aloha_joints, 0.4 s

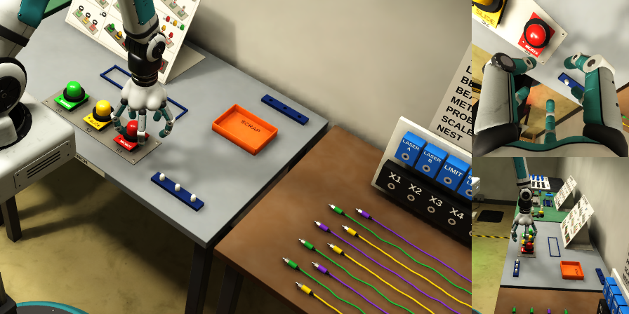R joints 0 37 127 -3 16 107, 452 0 126, 0 -1 -100, -24 -97 1, 82, tips 0 -49 147, 46 -15 147, 29 39 147, -29 40 147, -47 -15 146. Torso joints 881. Base. Camera -356 -773 1214, 59 36 -72, 63 -77 13
[-0.007, 0.648, 2.219, -0.045, 0.276, 1.860, 0.52, 0.000, -0.049, 0.147, 0.046, -0.015, 0.147, 0.029, 0.039, 0.147, -0.029, 0.040, 0.147, -0.047, -0.015, 0.146, 0.881, 0.000, 0.000, 0.000]

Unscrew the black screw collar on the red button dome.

[-0.150, 0.728, 2.103, -0.005, 0.313, 2.663, 0.52, 0.000, -0.049, 0.147, 0.047, -0.015, 0.147, 0.029, 0.039, 0.147, -0.029, 0.040, 0.147, -0.047, -0.015, 0.146, 0.881, 0.000, 0.000, 0.000]
